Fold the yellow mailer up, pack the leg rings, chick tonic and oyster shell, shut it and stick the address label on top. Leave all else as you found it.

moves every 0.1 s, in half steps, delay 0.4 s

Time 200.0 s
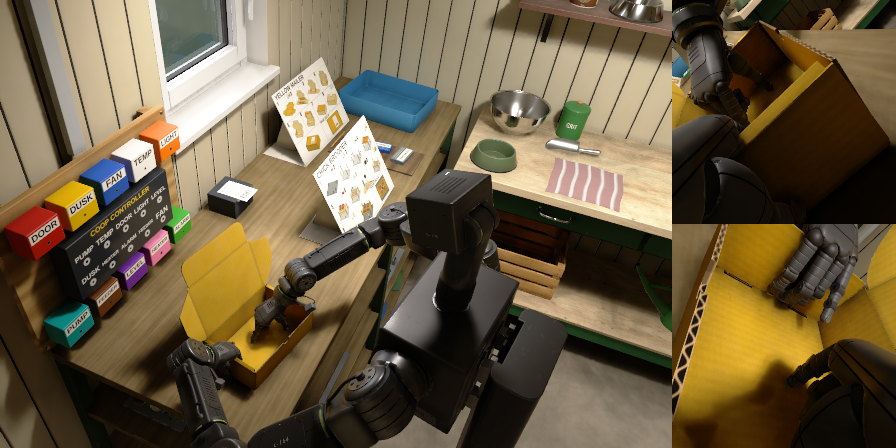C539 R471798492499600500412499453060t513489602i513587604m505537562r492533556l482532550e555730533 L450796461506599509444510418004t512466604i518451604m503449604r489450603l474406582e466749375

hold
Lt502493498i499506497
Lt501492498
Li499503499
hold
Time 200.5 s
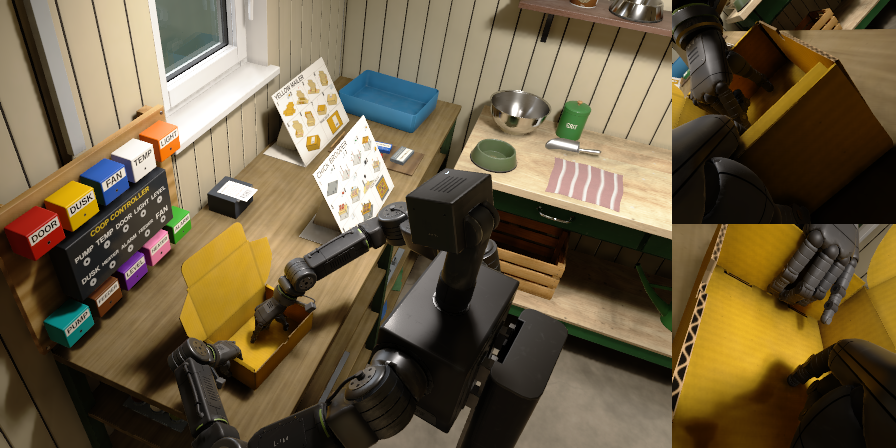C539 R471798493500600500412500453059t513490602i513587604m505537562r492533556l482532550e555730533 L450796462505599509444510418006t513471605i518453604m503452603r489452602l474406582e466749375

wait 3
Rt502507502
hold
Ri500486503
Lm500503498
hold
hold
R504514501
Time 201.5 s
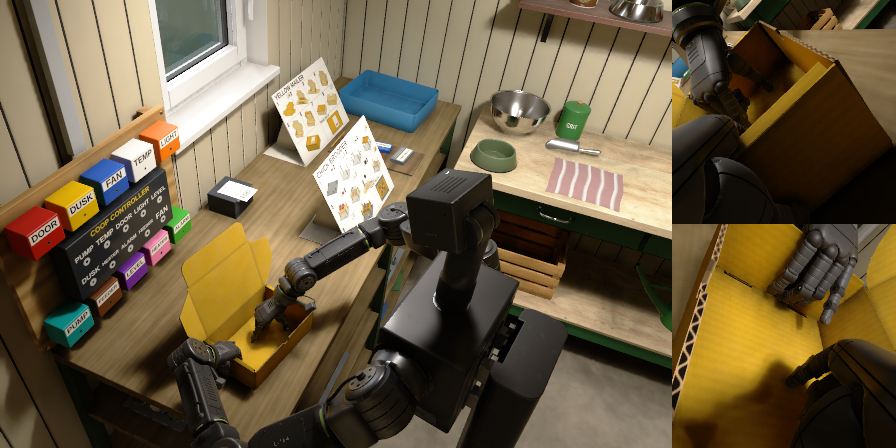C539 R471798493499600500412499453059t513490603i513586605m505537562r492533556l482532550e555730533 L450796462505599509444510418006t513470605i517452605m503452603r489452602l474406582e466749375

R504502501 L497504497501498499500
R503484500 L497504497503498497500
R503458500
R503432500t500501500
R501414499t498497500i500506499
R503418497i500511498
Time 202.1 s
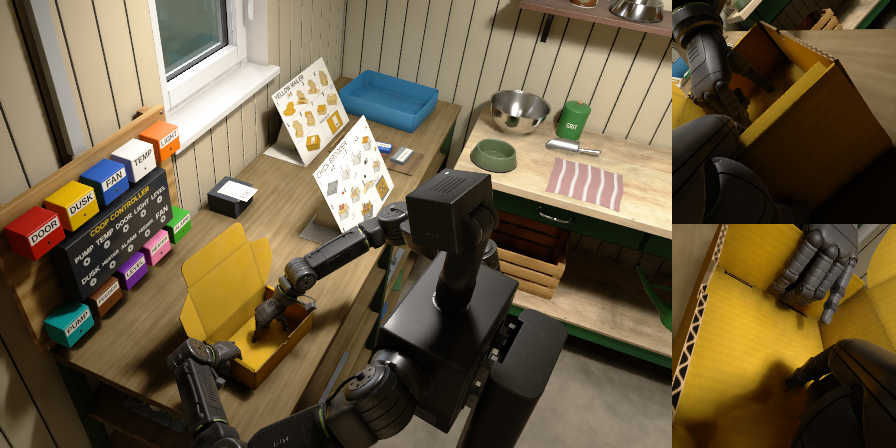C539 R471798493500600500412500453054t514494604i513584605m505537562r492533556l482532550e555730533 L450796462506599509444511418006t513470605i517452605m502452603r489452602l474406582e466749375

R503432497i500511498
R501452499t499499500i500507498
R501474499
hold
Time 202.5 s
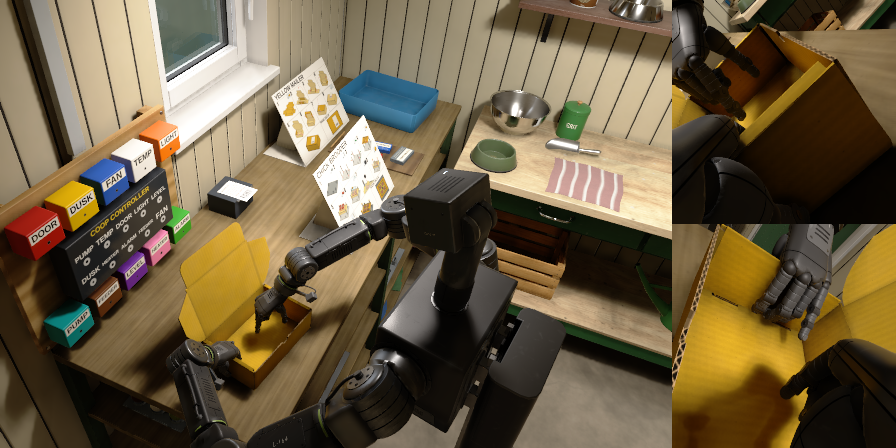C539 R471787493500600500412500453049t514495604i513576607m505537562r492533556l482532550e556726535 L449796462507599510445512418006t512470605i517452605m502452603r489452602l474406582e466749375

hold
hold
Rt502501501i500505499m500500501
Rt521514502i501512496m500500510r500500502
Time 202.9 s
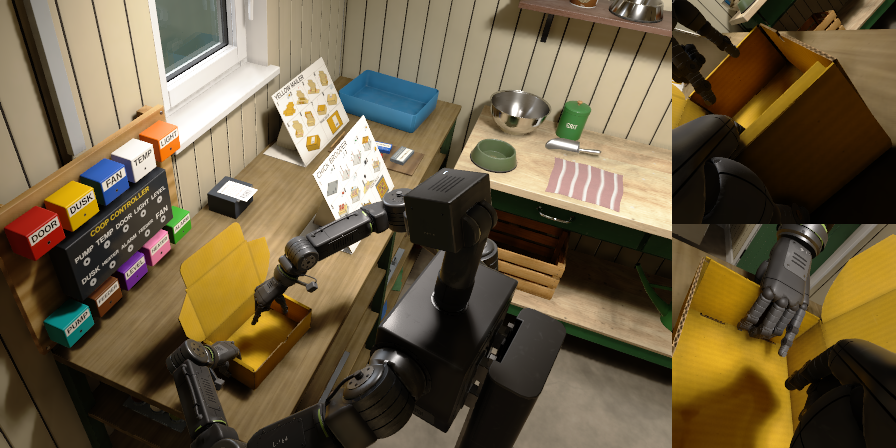C539 R471780493500600500412500453054t513493604i513583606m505537562r492533556l482532550e557721537 L449796462507599510445512418006t512470605i517452605m502452603r489452602l474406582e466749375

Rt544538494i505525488m498517534r499503520l501499507
Rt547561477i507528483m498559540r496531543l496514531
Rt524573462i508524482m499586516r494576532l487548535
Rt493562463i505516486m501572493r495581508l482567515
Ri503508492m501536483l487557492
